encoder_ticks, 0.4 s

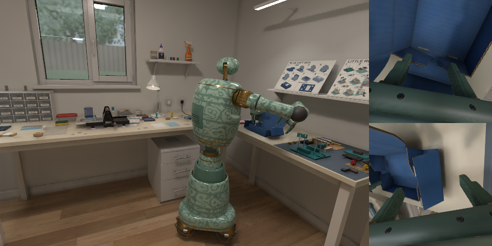R joints 80 56 -77 100 123 -75 57, 514 -198 106, 10 55 -83, 4 -83 -55, 100. L joints 83 24 -80 92 106 -111 10, 528 92 74, 12 0 -99, -99 3 -12, 66. Torso joints 302. Base. Camera -795 -1231 501, 40 88 -26, 91 -40 4
2961,2688,1176,3186,3445,1199,2701,100,2993,2325,1142,3095,3250,783,2163,66,302,0,0,2048

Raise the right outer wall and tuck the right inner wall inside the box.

2868,2626,1181,3137,3361,1322,2622,100,2977,2327,1142,3099,3219,799,2157,66,301,0,0,2048
